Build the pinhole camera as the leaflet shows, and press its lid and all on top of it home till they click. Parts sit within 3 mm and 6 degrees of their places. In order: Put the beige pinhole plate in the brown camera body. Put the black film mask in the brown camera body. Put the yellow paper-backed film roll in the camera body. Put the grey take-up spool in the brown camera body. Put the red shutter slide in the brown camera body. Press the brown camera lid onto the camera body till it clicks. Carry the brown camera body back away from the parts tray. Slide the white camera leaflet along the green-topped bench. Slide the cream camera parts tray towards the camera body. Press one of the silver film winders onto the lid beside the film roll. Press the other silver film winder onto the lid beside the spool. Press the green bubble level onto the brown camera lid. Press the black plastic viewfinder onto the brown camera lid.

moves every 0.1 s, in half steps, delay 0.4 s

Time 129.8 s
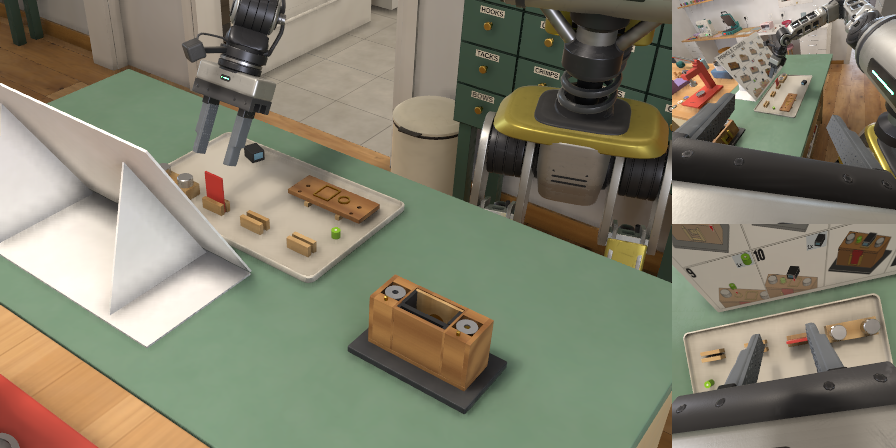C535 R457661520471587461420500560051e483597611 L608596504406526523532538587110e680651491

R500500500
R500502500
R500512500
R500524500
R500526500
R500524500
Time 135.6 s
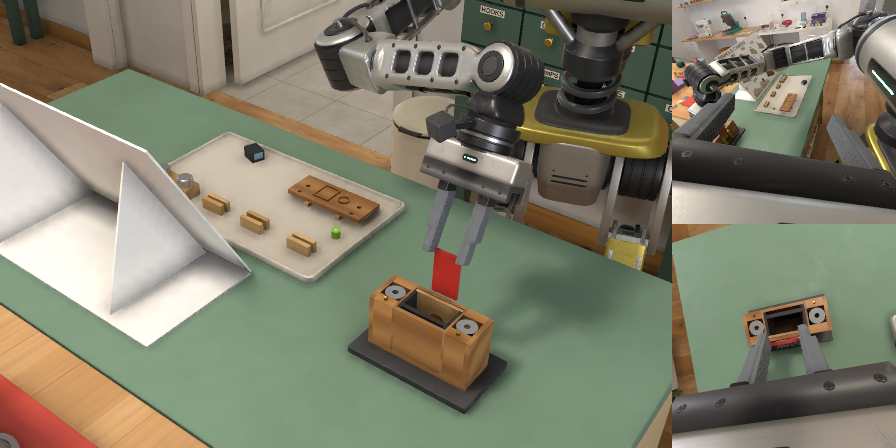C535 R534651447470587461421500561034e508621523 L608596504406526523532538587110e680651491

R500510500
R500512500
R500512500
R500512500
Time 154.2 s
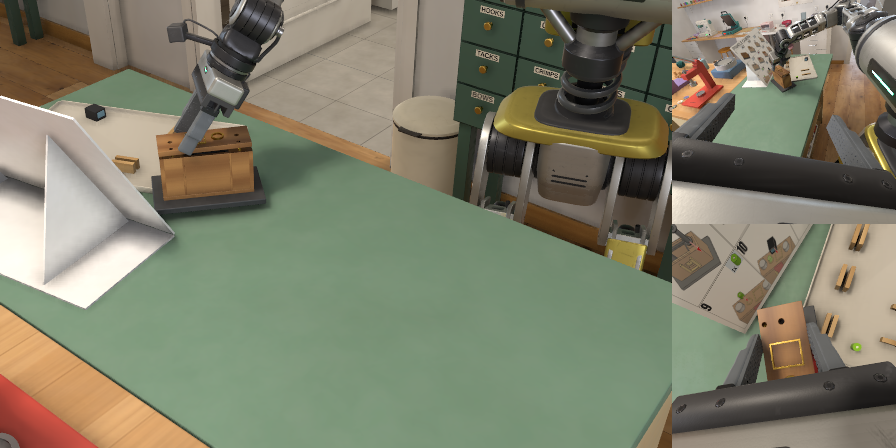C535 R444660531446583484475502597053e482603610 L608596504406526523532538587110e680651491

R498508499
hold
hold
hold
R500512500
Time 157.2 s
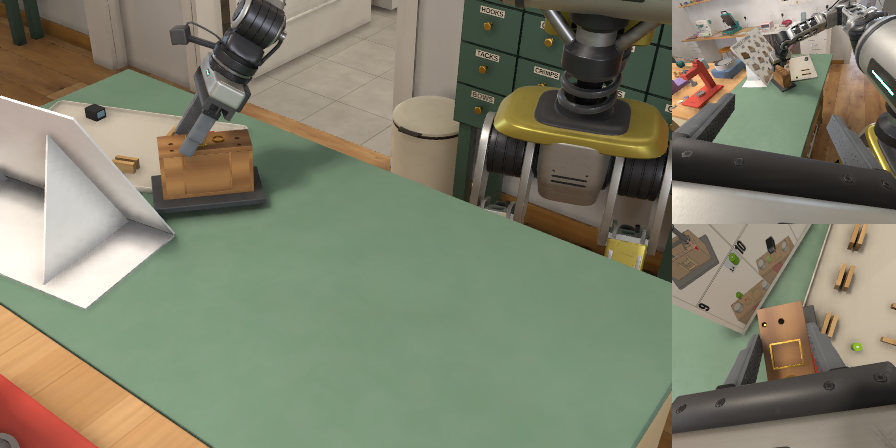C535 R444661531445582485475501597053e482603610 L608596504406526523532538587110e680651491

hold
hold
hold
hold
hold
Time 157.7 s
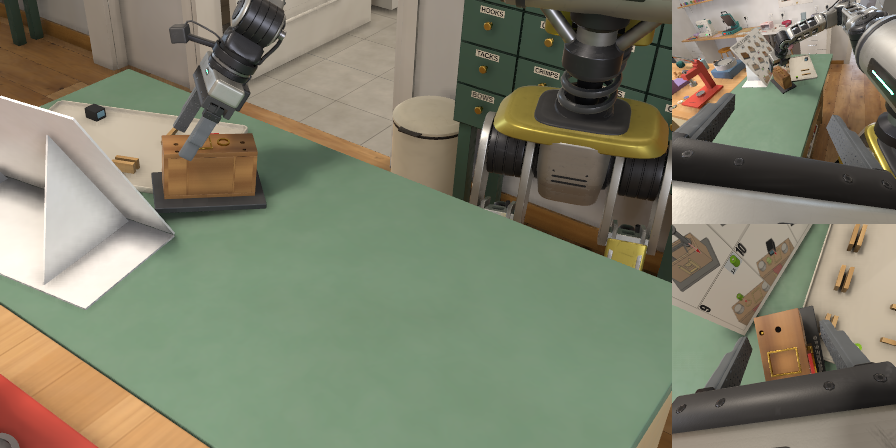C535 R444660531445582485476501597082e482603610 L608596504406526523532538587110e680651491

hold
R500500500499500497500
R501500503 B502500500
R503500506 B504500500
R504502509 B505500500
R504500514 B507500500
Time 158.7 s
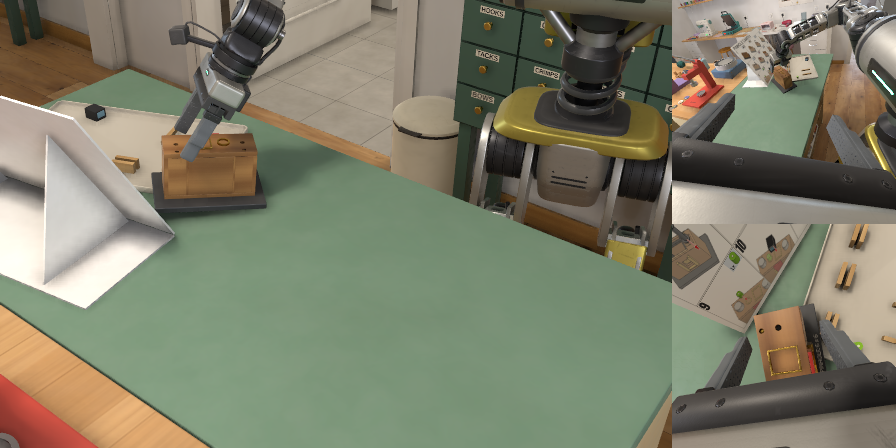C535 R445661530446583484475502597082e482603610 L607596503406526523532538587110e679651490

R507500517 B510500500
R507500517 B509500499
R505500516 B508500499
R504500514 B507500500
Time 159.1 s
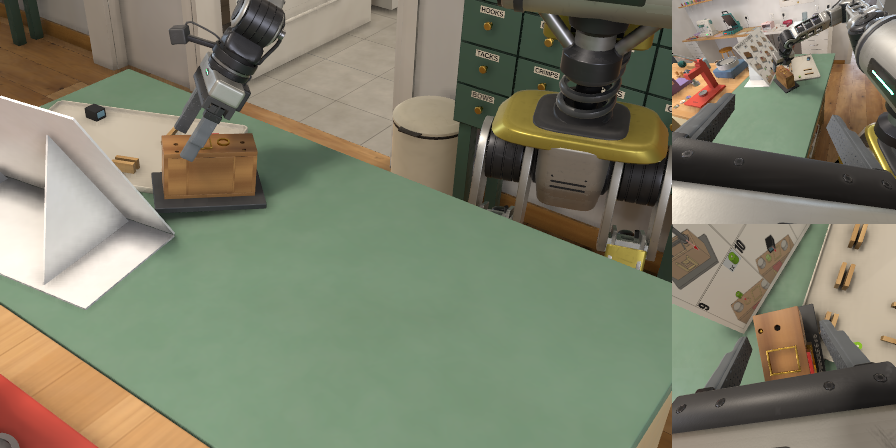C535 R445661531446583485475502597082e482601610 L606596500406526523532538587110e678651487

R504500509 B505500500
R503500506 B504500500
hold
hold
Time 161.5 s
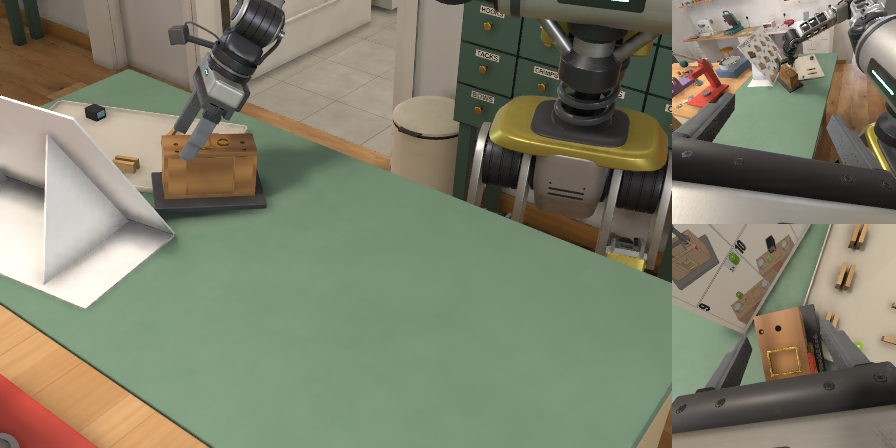C535 R444661531446583485475502597082e483599609 L604596494406526523532538587110e676651481

R505530503507502499500
R505528503507502499500
R504516502
hold
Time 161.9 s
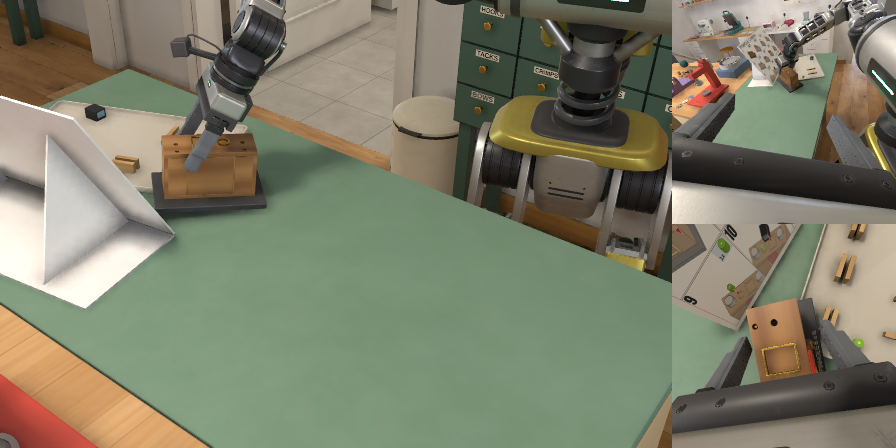C535 R446666531447584489476498597082e482600607 L604596494406526523532538587110e676651481

R500500500
R500500500500500500460
R500500500500500500460
R501500498500500500460
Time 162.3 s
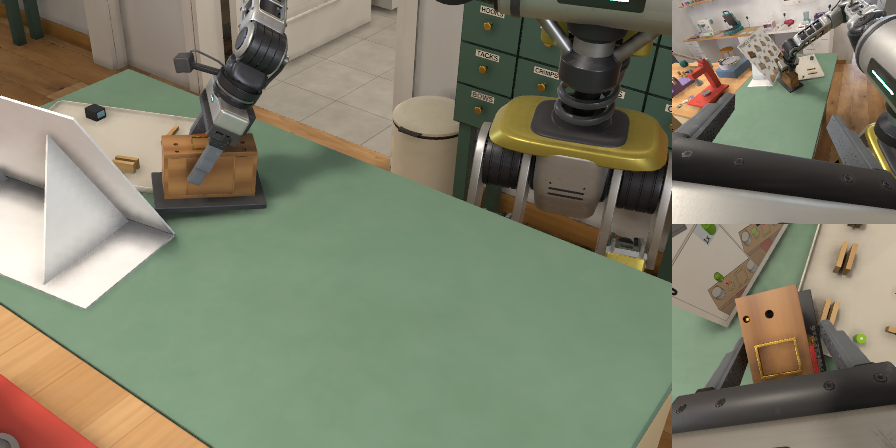C535 R446671531447584493477494597082e480601604 L604596494406526523532538587110e676651481

R500500500500500500490
R500500500500500500490
R500500500500500500490
hold
hold
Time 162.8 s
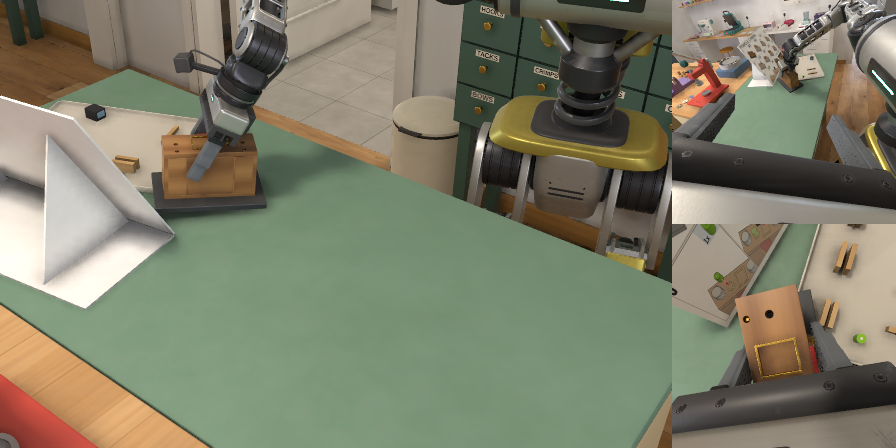C535 R446671531447585493477494597061e480601604 L604596494406526523532538587110e676651481

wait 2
R504488500498500495500
R508474502498502490500
R511460501498504487500
R516452495496506491500
R535452480495510493500
R556464464497516494500
R569476451497518496500
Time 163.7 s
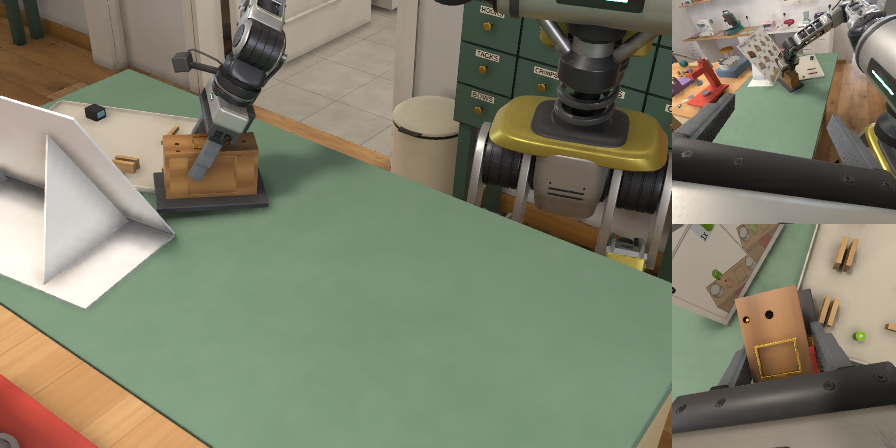C535 R447670532451587493478495597061e481601604 L604596494406526523532538587110e676651481

R575486445499518497500
R574488442500520500500
R574490442500520500500
R572492439498520499500
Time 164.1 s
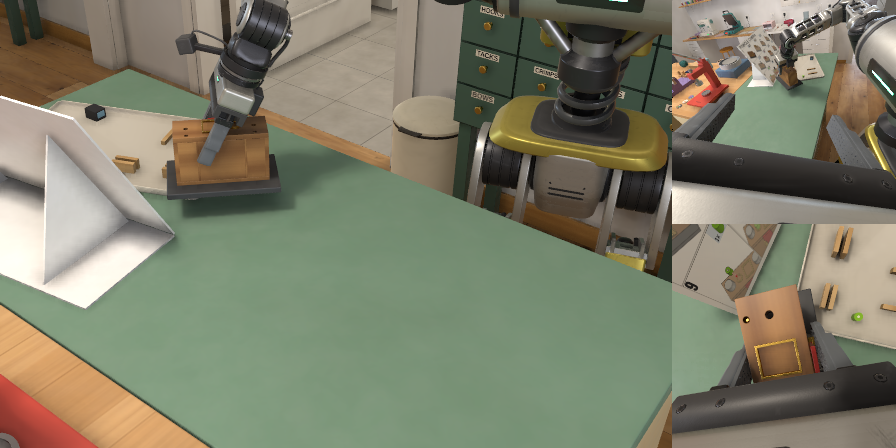C535 R454662528455589495485499599061e480602602 L604596494406526523532538587110e676651481

R568492437499520497500e492530396
R565492433499518497500
R564492432498518499500
R563494429498518499500e515508397
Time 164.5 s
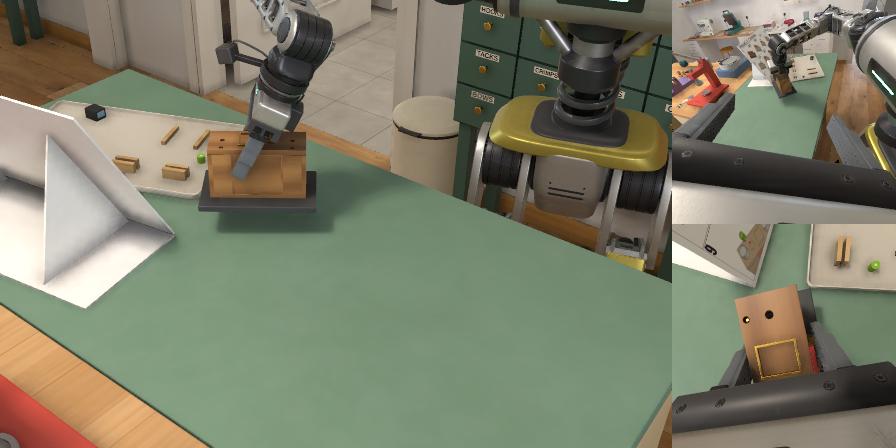C535 R469662516455589502500498600061e474610585 L604596494406526523532538587110e676651481

R561494428499518497500e521488398
R559492427499518497500e525470402
R559492427498518499500e534464403
R558492427498518499500e541460406
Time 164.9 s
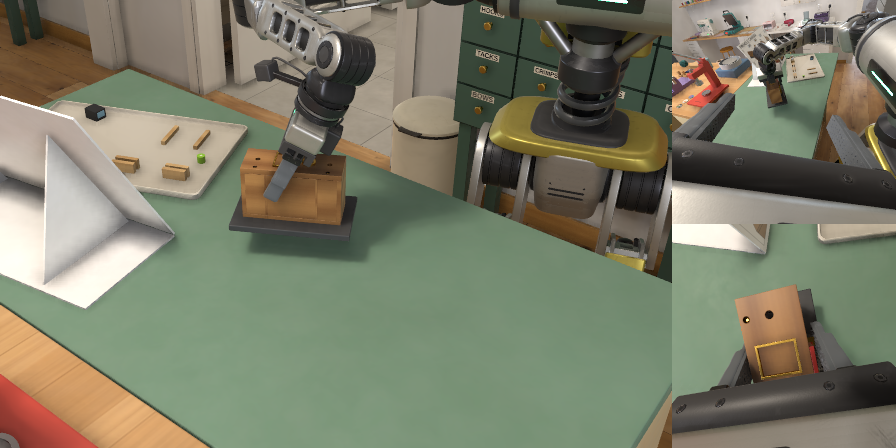C535 R483662503456589508515499599061e474616562 L604596494406526523532538587110e676651481

R559492425498518499500e549454408
R558492427496518498500e557454415 Le500502500
R559492427496518498500e564456419
R558490427498518499500e571476422
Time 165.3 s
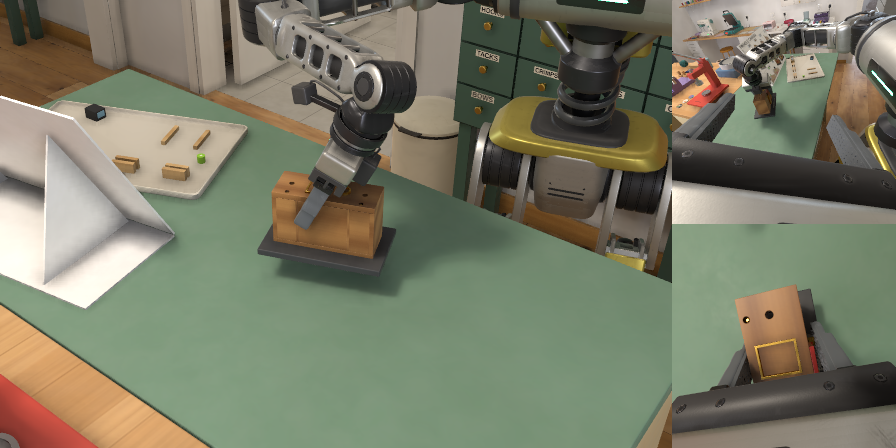C535 R495663487457589515529498596061e480612541 L604596494406526523532538587110e676651481

R559490425498518499500e577494428
R558494427498518499500e581506434 Le500500500
R557494428498518499500e586512442
R553498435498516499500e591512449
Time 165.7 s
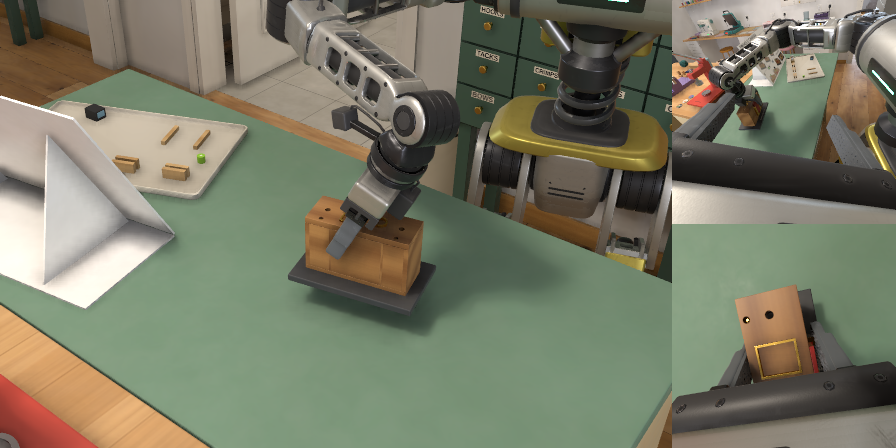C535 R507663472460589520543498590061e492604522 L604596494406526523532538587110e676651481

R545506445498512499500e588514459
R529516463497508501500e565514471
R515518481
R503510495498502499500
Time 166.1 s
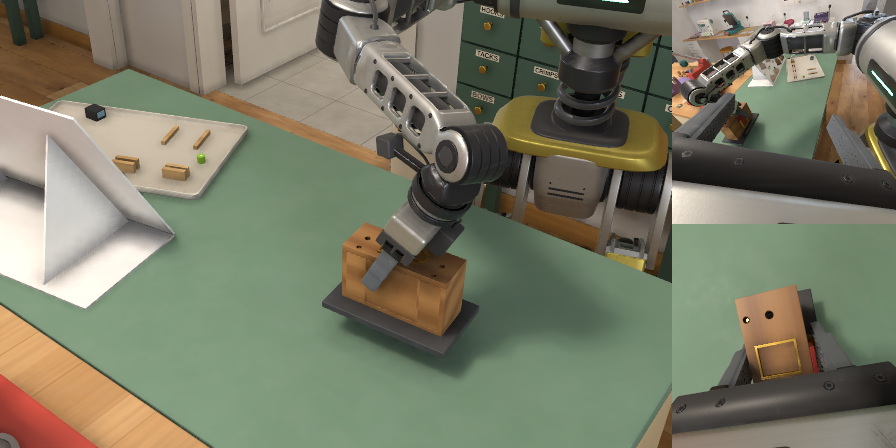C535 R518663456463589526555498583061e510605507 L604596494406526523532538587110e676651481

R501498498
hold
hold
hold
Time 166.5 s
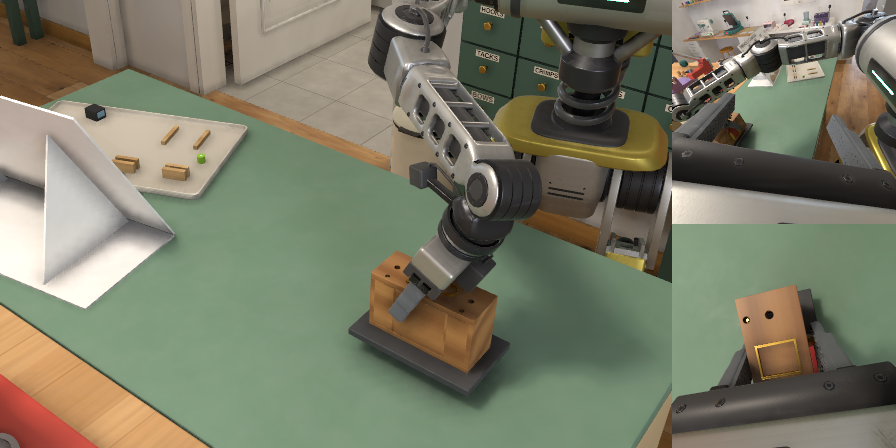C535 R526668447465589528561499579061e525608501 L604596494406526523532538587110e676651481

hold
R500490500
hold
R502488501
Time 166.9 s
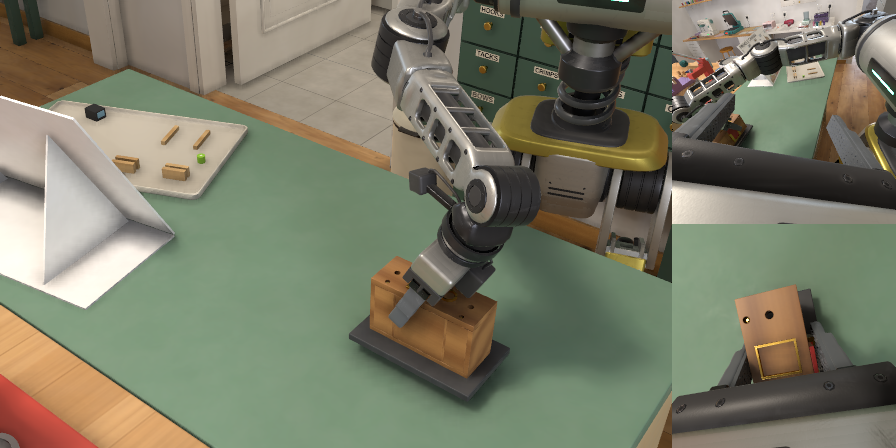C535 R525669447465589528561499579061e526609501 L604596494406526523532538587110e676651481

hold
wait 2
R503494499
R503498499
R503502499
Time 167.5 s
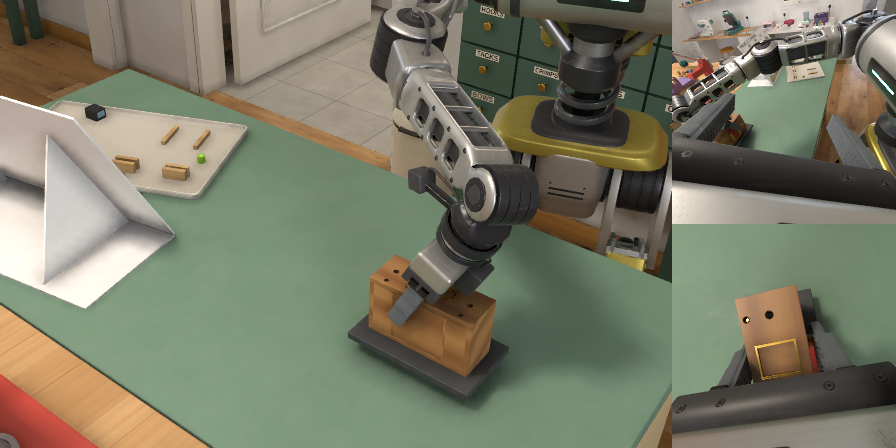C535 R525668447465589528561499579061e525609501 L604596494406526523532538587110e676651481

R503502499
R503502499
R503502499
R502502501
R502502501
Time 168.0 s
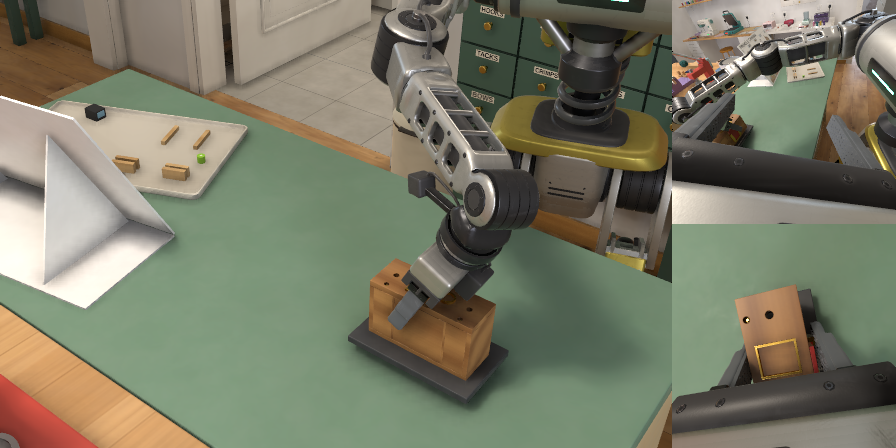C535 R525670447465589528561498579061e525610501 L604596494406526523532538587110e676651481

R503502499
R503502499
R503500499
hold
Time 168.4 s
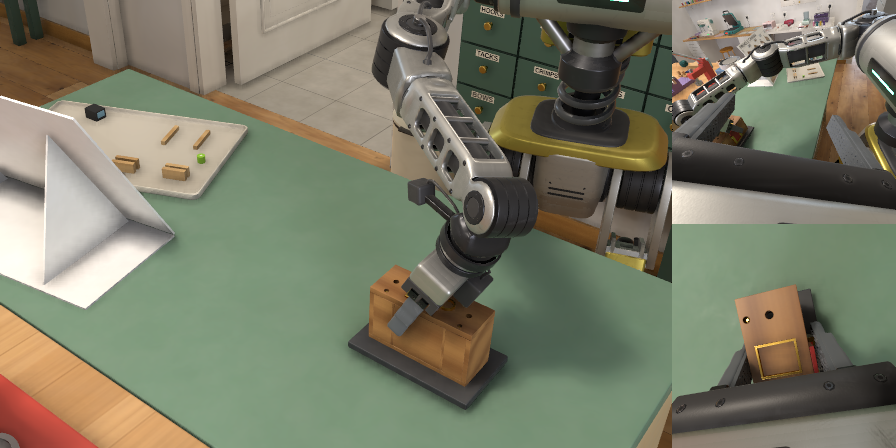C535 R525672448465589528561499579061e526611501 L604596494406526523532538587110e676651481

hold
R501492498498500499500
hold
hold
hold
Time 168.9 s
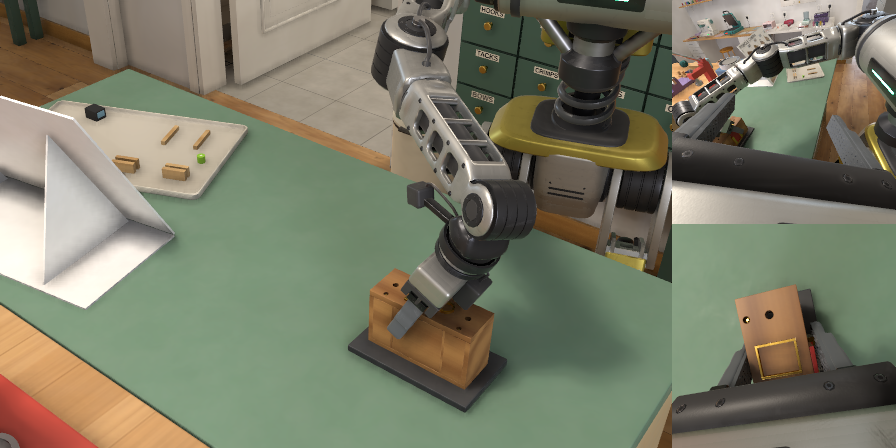C535 R525673448465590527561499579061e526612501 L604596494406526523532538587110e676651481

R502500501500500500517
hold
hold
hold
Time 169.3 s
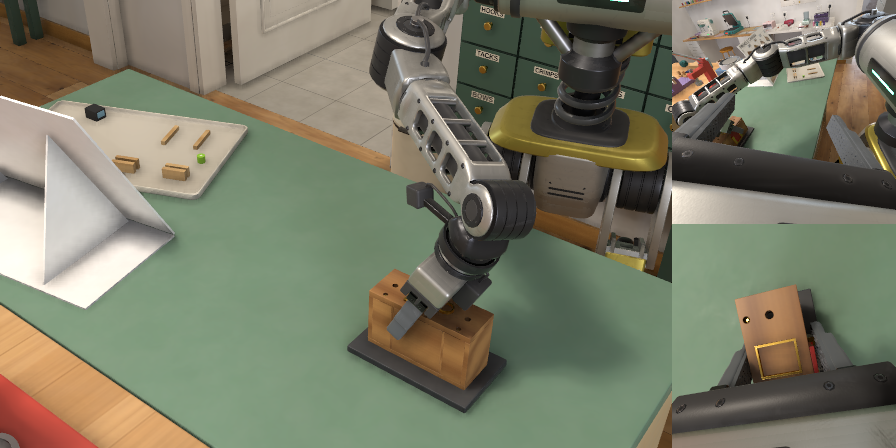C535 R525674447465590527561500579061e525611501 L604596494406526523532538587110e676651481

hold
hold
hold
hold
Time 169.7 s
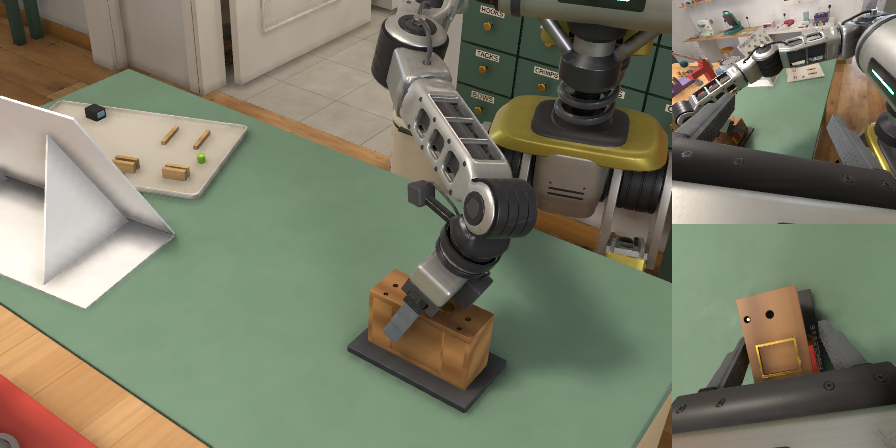C535 R525673447465590527561500579078e525611501 L604596494406526523532538587110e676651481

hold
R500502500502500501500
hold
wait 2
R495476504
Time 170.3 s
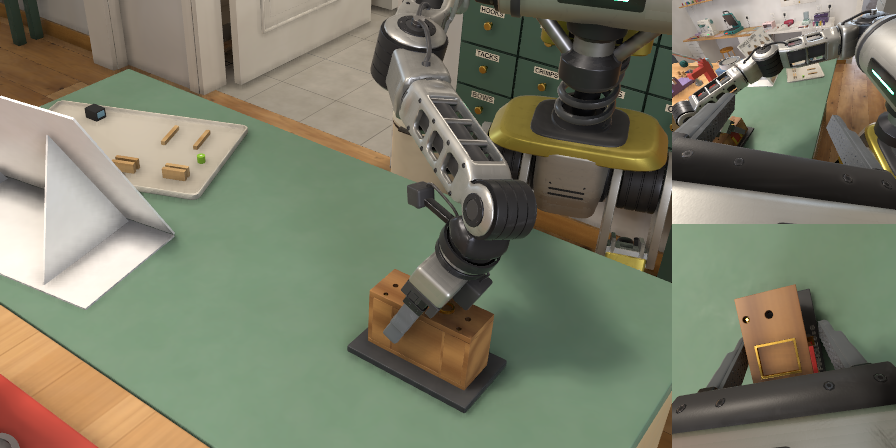C535 R525674447465590527561500579078e525612501 L604596494406526523532538587110e676651481

R492452507
R486436509
R482436513503500499500
R462452525510496503500
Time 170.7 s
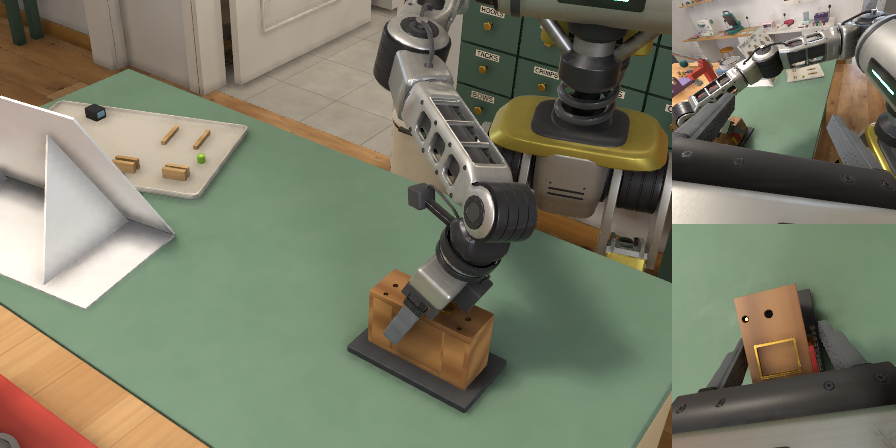C535 R525674448465589528561499579078e526612501 L604596494406526523532538587110e676651481

R440472536517494507500
R422492544522492510500e469476515
R414504549525490509500e468476517
R411506552527488510500e467486519
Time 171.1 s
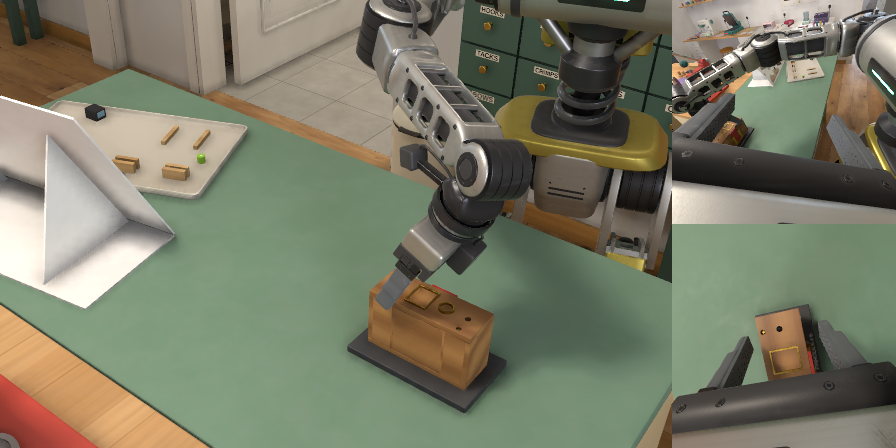C535 R522661450465589529561498579078e521605502 L604596494406526523532538587110e676651481

R412508550527488510500e467500519
R413508548526490511500e469506520
R413508548526490511500
R413508551527490510500
